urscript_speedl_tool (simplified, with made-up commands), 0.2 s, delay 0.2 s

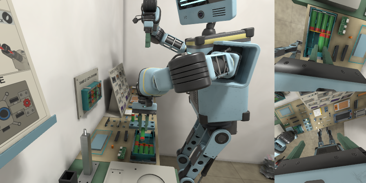R 63 12 921, 0 100 0, 14 0 99, 110. L 40 383 626, -3 97 -24, -99 -1 10, 17. Base. Camera 458, 1 31 95, 100 -3 0

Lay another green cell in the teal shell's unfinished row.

right: speedl(in_tool([0.000, 0.000, 0.000, 0.00, 0.00, 0.00]), a=5)
right: rq_move(0)
left: speedl(in_tool([-0.002, 0.003, 0.021, -0.01, 0.10, -0.01]), a=5)
left: rq_move(255)
set_base([0.000, 0.000, 0.00])
